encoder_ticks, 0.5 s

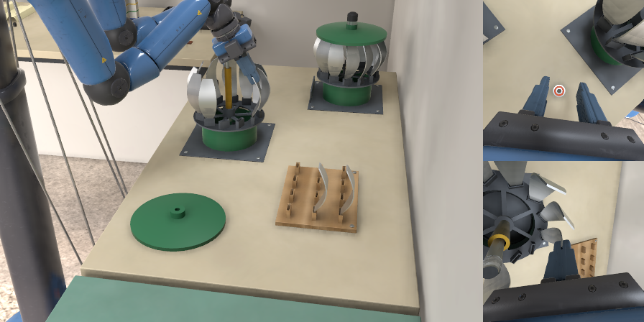R joints -44 14 104 -21 -98 131, 489 71 197, 47 -3 -88, 88 -6 47, 1. L joints 32 5 98 31 -103 95, 461 325 102, 25 -44 -86, -87 -50 1, 46. Torso joints 803. Base. Camera 424 -1307 750, 2 87 -50, 100 -3 -1
1548,2211,3235,1814,932,3542,1,2417,2105,3166,2401,875,3125,46,803,0,0,2048

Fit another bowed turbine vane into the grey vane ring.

1578,2220,3221,1915,998,3327,0,2417,2105,3166,2401,876,3125,46,803,0,0,2048
